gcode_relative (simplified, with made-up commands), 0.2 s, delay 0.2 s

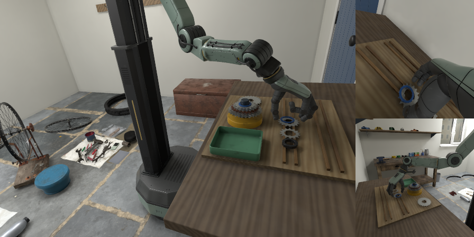R 674 -293 897, 0 1 -100, 98 19 0, 67, tips 20 13 149, 31 99 150, 8 99 150, -13 49 80. Base. Camera 598 -1046 1298, -38 79 -48, 92 37 -12

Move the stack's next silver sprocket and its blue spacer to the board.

G91 G1 X-15.7 Y-0.6 Z28.9 A0.1 B0.4 C-3.3 S66.7
